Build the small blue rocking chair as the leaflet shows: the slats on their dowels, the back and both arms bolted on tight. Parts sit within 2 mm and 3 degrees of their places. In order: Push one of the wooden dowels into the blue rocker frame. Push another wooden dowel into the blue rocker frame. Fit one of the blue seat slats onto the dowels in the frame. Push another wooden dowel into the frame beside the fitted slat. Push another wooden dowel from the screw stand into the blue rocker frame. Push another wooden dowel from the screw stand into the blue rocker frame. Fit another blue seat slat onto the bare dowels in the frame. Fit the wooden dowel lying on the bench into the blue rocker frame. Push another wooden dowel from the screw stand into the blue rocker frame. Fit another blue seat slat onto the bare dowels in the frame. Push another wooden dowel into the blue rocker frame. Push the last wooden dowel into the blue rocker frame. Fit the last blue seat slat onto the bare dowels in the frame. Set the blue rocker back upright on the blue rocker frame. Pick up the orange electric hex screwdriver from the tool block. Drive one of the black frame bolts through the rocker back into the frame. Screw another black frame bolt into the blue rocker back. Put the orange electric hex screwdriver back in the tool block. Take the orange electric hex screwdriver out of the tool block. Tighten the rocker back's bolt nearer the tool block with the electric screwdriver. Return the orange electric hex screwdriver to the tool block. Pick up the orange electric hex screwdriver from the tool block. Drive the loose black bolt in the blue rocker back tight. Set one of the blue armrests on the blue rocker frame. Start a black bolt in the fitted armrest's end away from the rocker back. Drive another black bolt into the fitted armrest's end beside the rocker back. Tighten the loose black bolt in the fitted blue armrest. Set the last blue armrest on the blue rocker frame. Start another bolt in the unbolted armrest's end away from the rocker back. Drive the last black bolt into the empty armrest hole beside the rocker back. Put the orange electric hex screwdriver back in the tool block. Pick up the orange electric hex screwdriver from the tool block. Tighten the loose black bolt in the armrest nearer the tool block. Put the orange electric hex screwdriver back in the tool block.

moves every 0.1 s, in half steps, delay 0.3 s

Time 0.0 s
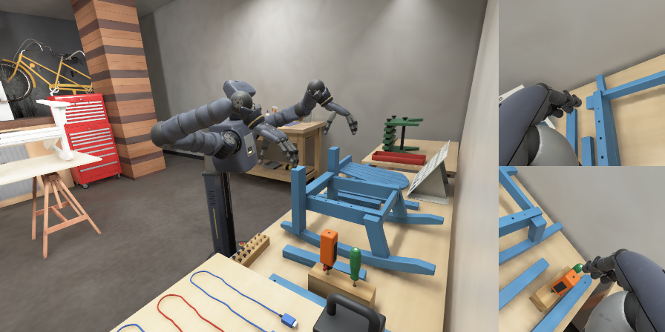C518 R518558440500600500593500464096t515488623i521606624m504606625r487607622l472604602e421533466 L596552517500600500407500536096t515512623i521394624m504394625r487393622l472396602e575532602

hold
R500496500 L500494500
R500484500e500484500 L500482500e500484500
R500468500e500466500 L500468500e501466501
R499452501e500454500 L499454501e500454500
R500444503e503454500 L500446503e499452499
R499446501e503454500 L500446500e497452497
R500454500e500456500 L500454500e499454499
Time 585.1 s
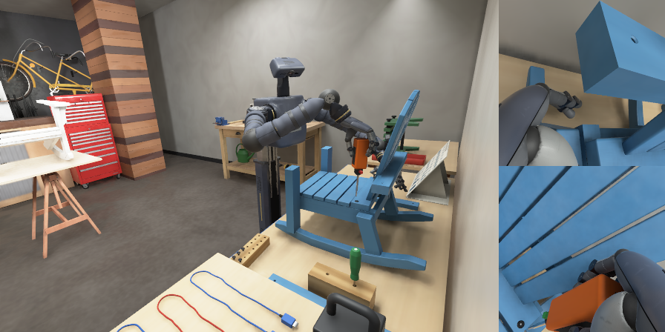C518 R595560461500599489596497472036t508521623i523570625m505574625r487567621l473568609e501548486 L654609516431540440428464559096t516519620i521396625m504403626r483360603l463380588e669572640

Rt507532490 L517486514
R499498501500502500500 L506494506
hold
hold
hold
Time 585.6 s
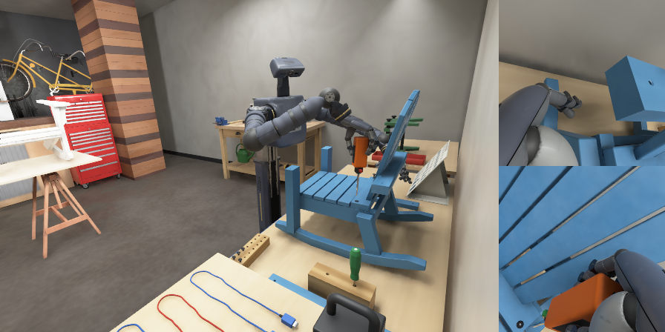C518 R595560461500599489596497472036t512521624i523571625m505573625r487566621l473568609e501547486 L661604522431540440428464559096t516519620i521396625m504403626r483360603l463380588e671568645

Rt505532490m500489497
hold
hold
L499498501
Rt505531490i498484496m499489497r500499500
hold
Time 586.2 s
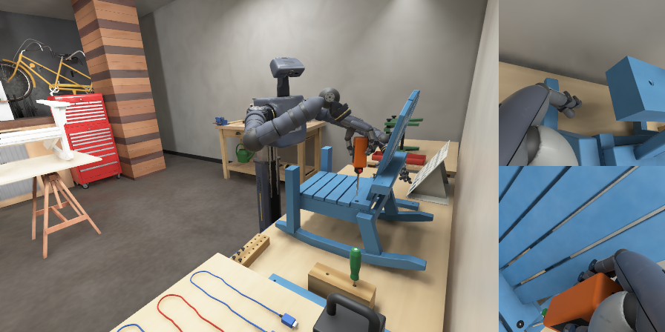C518 R595560461500599489596497472037t513521624i523571625m505573625r487565621l473568609e501547486 L661605522431540440428464559096t516519620i521396625m504403626r483360603l463380588e671568645

hold
L501474507t499480504i500508501m500508500r504541519l508518516
L504450518t499477504i500512501m500511500r504545519l509525519
L510434547t499479503
L514432571t500488501r501517502
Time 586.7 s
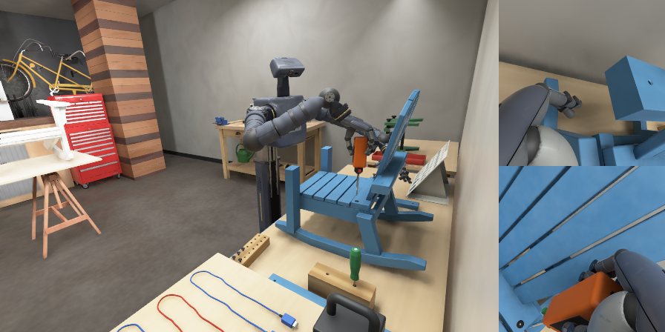C518 R595560461500599489596497472036t516521624i522572626m504573625r487564621l473568609e501547486 L661604522431540440428464559096t516518620i521396625m504403626r484361604l463380588e671567646

L513424578i500506499r500512500l501508503
Rt502530491r501499500 L502418569t500500501i500499500m500502500l500507502
L485408544t501486500i500507501m500506499r500505500
L468402518t500501499i500503499m500500499e503456520
L455402494i500501499m500498500
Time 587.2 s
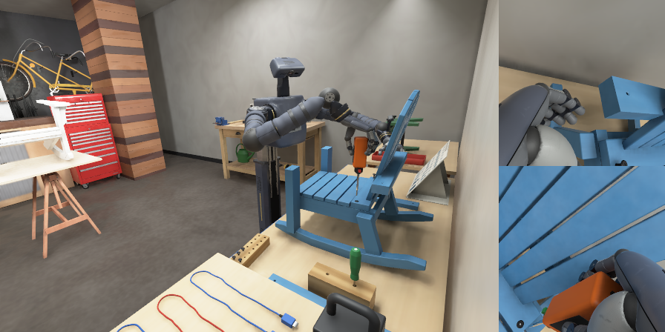C518 R595560461500599489596497472036t516521624i521572626m504573625r487564621l473568609e501547486 L663586536431540439427464559065t515493625i521411626m504414626r487411622l473409608e671555662

L449406480t499506499i500500499
Rt502529491 L448410476l500498499
L449414477
L459430482l499498499
L470448487l499498499
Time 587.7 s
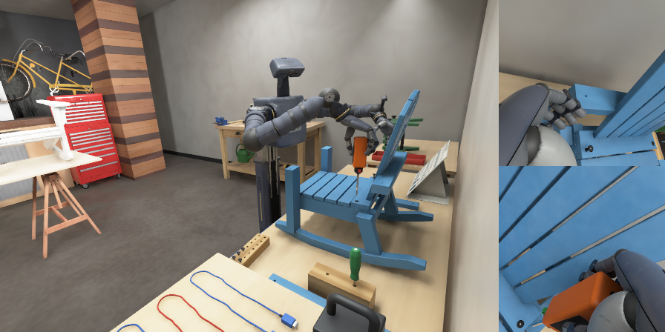C518 R594560461500599489596497472036t516521624i521572626m504573625r487564621l473568609e501548486 L653561538431540440427464559064t515492624i521413625m504414625r487413622l473415610e674548660

L483472494l499498499
Ll500498499
hold
Ll499497499
R501498501 B500500499
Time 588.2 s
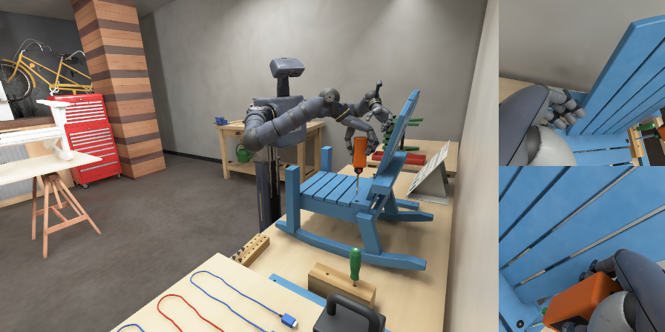C518 R594560461500599489596497472036t516521624i521572626m504573625r487564621l473568609e501548486 L645547534431540440428464559064t515492624i521414625m504414626r487413622l474418611e675546653

B500500496
Rt501528492m500490498r501500500 Ll499496499 B500500490
B500500482
B500500475
R496496499 B500500468
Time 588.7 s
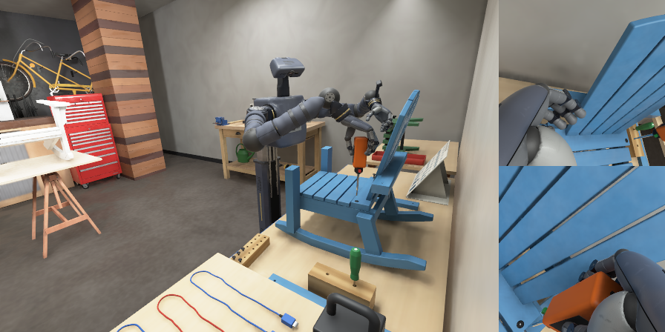C518 R594560461500599489596497471037t516521624i522572626m504573625r487564621l473568609e500548486 L645547534431540440428464560064t515492624i521414625m504414626r487413622l474419611e676546652

Rt502527492i499484495m500490497r500499500 B500500462
Ri499484496 L499498499 B500500456
R499498501t502526493 B500500450
Rt502528492r500501500 L497500500 B500500444
R496498501 B500500438
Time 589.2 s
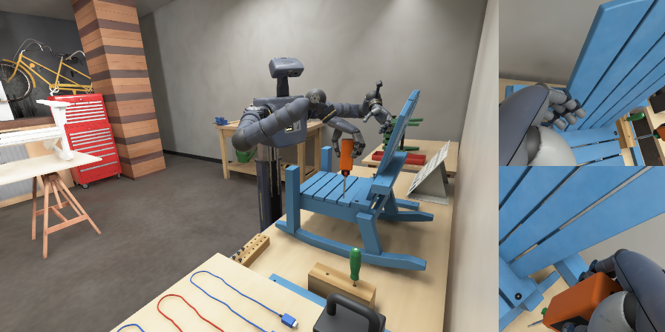C518 R576560456499599489592497461037t515521624i522572626m504573625r487565621l473568609e484547492 L635547523424540448435464567064t515492624i521414625m504414626r487413622l474418611e679546635

B500500433
Ri499483495r500499500 B500500429
L499498501 B500500426
B500500422
Rr501501500 B500500419
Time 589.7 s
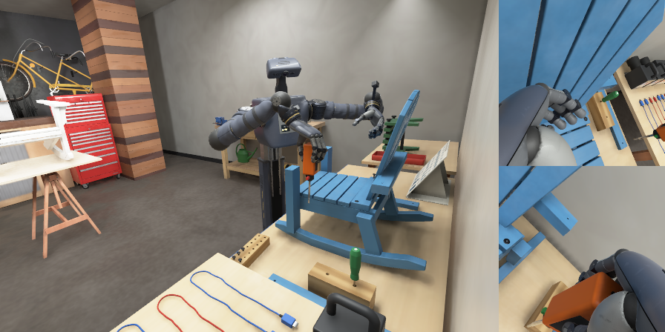C518 R539560452496599490581497441037t515521624i521572626m504573625r487565621l473568609e456548509 L612547504415540466452464580064t515492624i521414625m504414626r487413622l474418611e680546602

Rt502529491 B500500417
B500500415
Rt502530491i499482495m500489497r500499499 B500500414
B500500413
R500496503 B500500413
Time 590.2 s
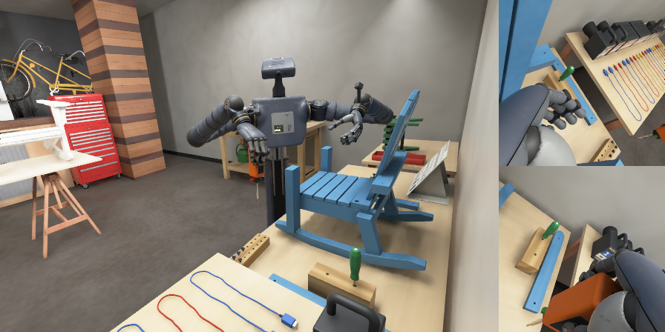C518 R492560459494599492560497420037t515521624i521572625m504573625r487565622l473568609e428548538 L576547487409540493477464591064t515492624i521414625m504414626r487413622l474418611e669546561

Rr501498500 B500500414
B500500416
B500500418
Rr500501500 B500500420
B500500423
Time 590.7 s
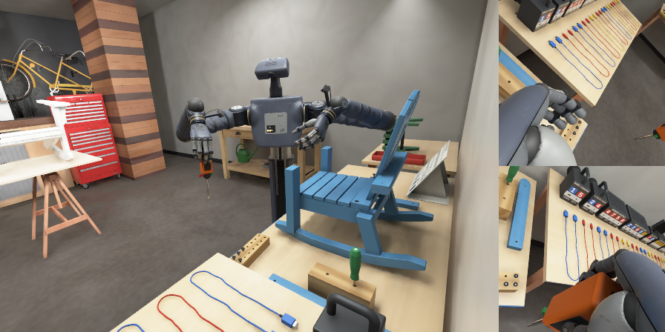C518 R445560482491599494532497405036t515521624i521572625m504573625r487564621l473568609e410548577 L534547483411540522507464593064t515492624i521414625m504414626r487413622l474418611e646546523

B500500426
Rt502529491i500483495r501499500 B500500431
B500500436
R503498500 B500500441
B500500446
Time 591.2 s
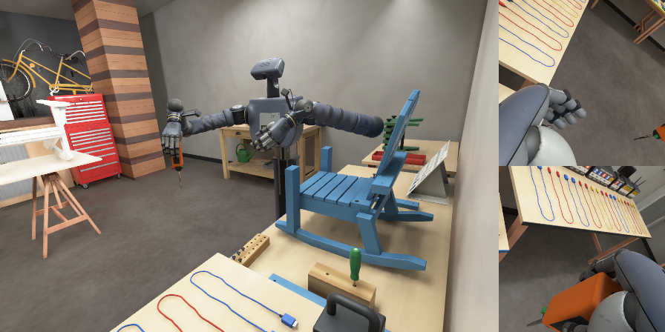C518 R411560515490599497504497400036t515521624i521572625m504573625r486565621l473568609e404548615 L496547490421540546533464587064t515492624i521414625m504414626r487413622l474418611e616546498

B500500453
R501496499t502530491r500500499 B500500459
B500500465
L504500499 B500500472
Ri499482496r501497499 B500500479
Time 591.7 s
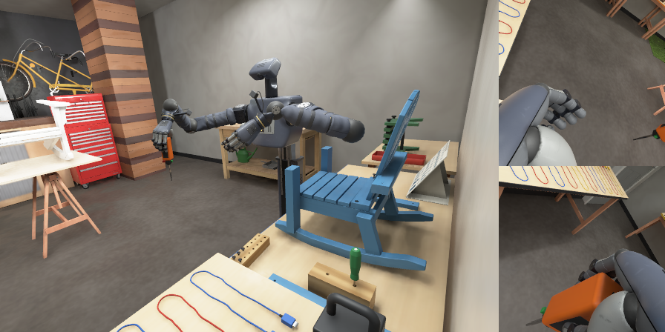C518 R393561543490599499484497401036t515521624i522572625m504573625r487565622l473568609e406548641 L472547501432540561550464579064t515492624i521414625m504414626r487413622l474418611e592546486

R504496499 B500500486
B500500493
R503498497 B504500499
Rt502528492i499483495m500490497r500499500 B514500500
L500500497 B528500500
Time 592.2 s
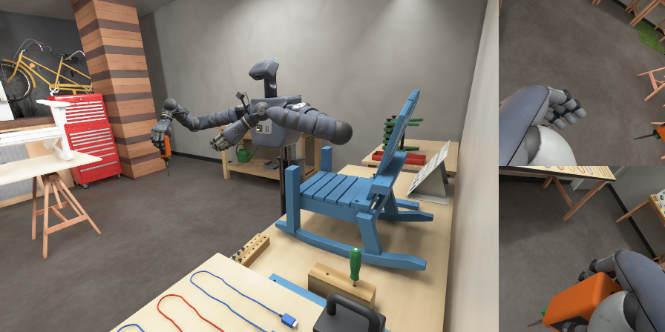C518 R388560555489599500476497403036t515521624i522572626m504573625r487564621l473568609e408548650 L463547507437540566556464575064t515492624i521414625m504414626r487413622l474418611e583546482

Rt501527492i499484495 B540500500
B550500500
Rt502529492r501500500 B558500499
Rt502530491i499483496 B563500499
B565500499
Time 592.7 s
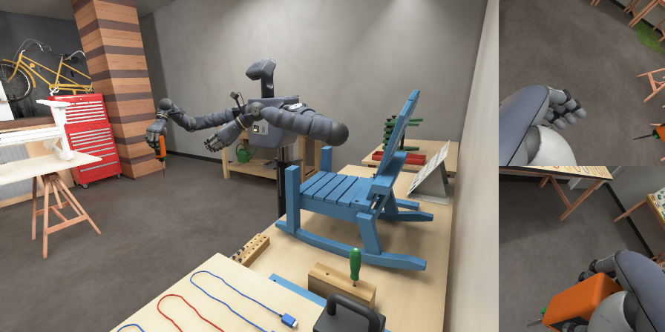C518 R379560547489599499476497403037t515521624i522572625m505573625r487564621l473568609e396548639 L454547499437540566556465575064t515492624i521414625m504414626r487413622l474418611e571546472

B564500499
B560500499
B554500499
B545500499
Rt502529491r500498499 B534500500
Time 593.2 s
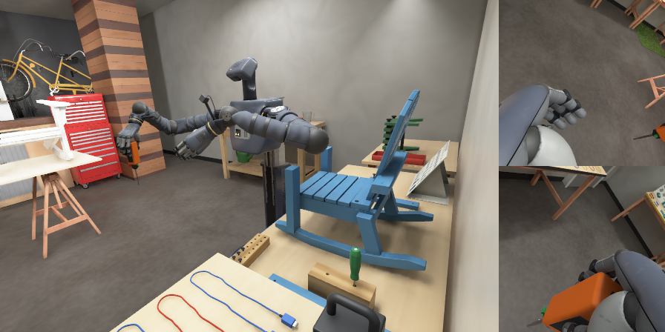C518 R353561525489599500475497403037t515521624i522572626m505573625r487565621l473568609e371548618 L427547477437540567556464574064t515492624i521414625m504414626r487413622l474418611e545546450

B521500500
hold
R507492507499500501500 B501500505
B499500513
Rt502528492 B499500523
